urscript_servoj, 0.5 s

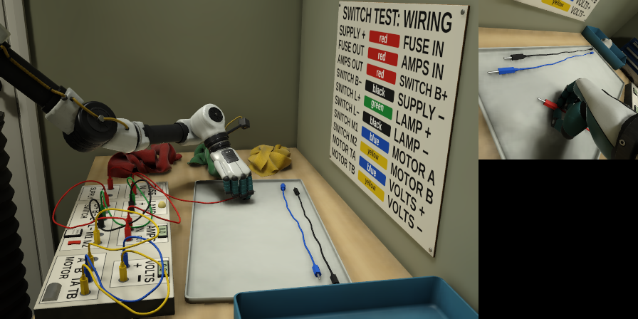R joints 27 34 52 -7 -87 107, 395 -641 0, 7 -5 -100, -53 -84 0, 0, tips 17 36 107, 19 54 108, 6 44 74, -10 40 66, -21 39 60. Torso joints 348. Base. Camera -703 -1116 503, 87 38 -31, 40 -92 0
servoj([0.4728, 0.5940, 0.9098, -0.1186, -1.5268, 1.8696])
rq_move(255)
set_thumb([0.017, 0.036, 0.107])
set_index([0.019, 0.054, 0.108])
set_middle([0.006, 0.044, 0.074])
set_ring([-0.010, 0.040, 0.066])
set_little([-0.021, 0.039, 0.060])
set_torso([0.348])
set_base([0.000, 0.000, 0.0000])

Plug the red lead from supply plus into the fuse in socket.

servoj([0.4701, 0.5945, 0.9185, -0.1170, -1.5334, 1.8695])
set_thumb([0.019, 0.047, 0.100])
set_index([0.021, 0.042, 0.101])
set_middle([0.006, 0.044, 0.070])
set_ring([-0.010, 0.040, 0.062])
set_little([-0.020, 0.039, 0.055])
set_base([0.000, 0.000, 0.0003])
